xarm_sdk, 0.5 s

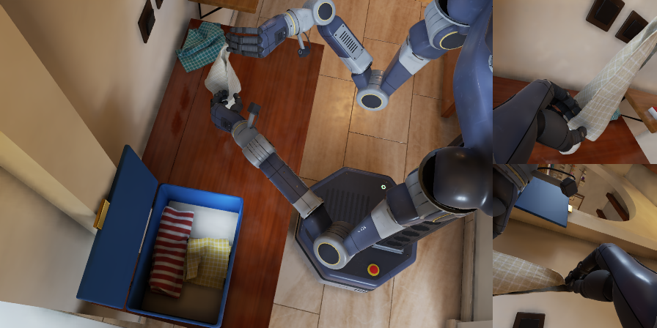R 574 -99 340, 97 12 -20, -5 95 30, 0, tips 14 46 125, 23 52 126, 2 47 126, -12 47 122, -28 49 110. L 576 -69 143, 6 -90 -44, -100 -7 1, 17, tips 16 -29 124, 21 -63 125, 4 -60 125, -13 -57 122, -28 -61 109. Base. Camera 401 558 1233, 7 -37 -93, -97 -23 2
right.set_servo_cartesian([573.8, -98.7, 339.7, 123.6, 68.8, 128.8])
right.set_gripper_position(0)
right.move_thumb(14.4, 45.9, 124.7)
right.move_index(22.7, 51.7, 126.1)
right.move_middle(2.5, 47.0, 125.5)
right.move_ring(-12.4, 47.1, 121.7)
right.move_little(-27.9, 48.6, 109.6)
left.set_servo_cartesian([576.1, -68.8, 142.6, 178.9, -63.8, -85.1])
left.set_gripper_position(150)
left.move_thumb(15.5, -29.4, 124.1)
left.move_index(21.0, -62.6, 125.1)
left.move_middle(3.9, -60.3, 125.1)
left.move_ring(-12.6, -56.8, 122.0)
left.move_little(-27.6, -60.6, 109.1)
base.move(0.0, 0.0, 0.0)

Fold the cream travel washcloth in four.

right.set_servo_cartesian([573.9, -98.4, 339.7, 123.6, 68.8, 128.8])
right.move_thumb(19.4, 78.4, 108.5)
right.move_index(18.5, 30.4, 116.3)
right.move_middle(4.6, 37.5, 120.6)
right.move_ring(-12.4, 47.8, 121.7)
right.move_little(-27.9, 49.1, 109.5)
left.set_gripper_position(15)
left.move_thumb(14.9, -37.1, 124.1)
left.move_index(21.0, -54.9, 125.1)
left.move_middle(3.9, -50.6, 125.2)
left.move_ring(-12.6, -47.6, 121.1)
left.move_little(-27.6, -50.9, 109.1)
base.move(0.0, 0.1, 0.0)
